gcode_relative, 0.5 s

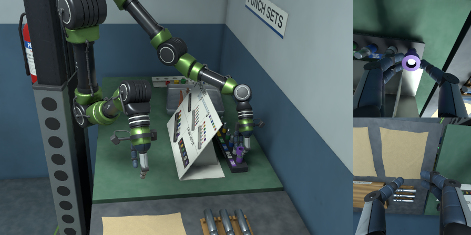R 307 -479 1098, 0 0 -100, -37 93 0, 34, tips 0 -26 146, 12 25 147, -12 25 147. L 662 -88 918, 0 0 -100, 29 -96 0, 30, tips 0 23 145, 12 -24 146, -12 -23 146. Base. Camera 453 -1310 1798, -5 85 -52, 100 8 4

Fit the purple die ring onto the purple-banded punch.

T1 G91 G1 X0.0 Y0.0 Z0.0 A0.0 B0.0 C0.0 S34.3
T2 G91 G1 X0.3 Y-0.4 Z-6.3 A0.0 B0.0 C0.0 S14.5
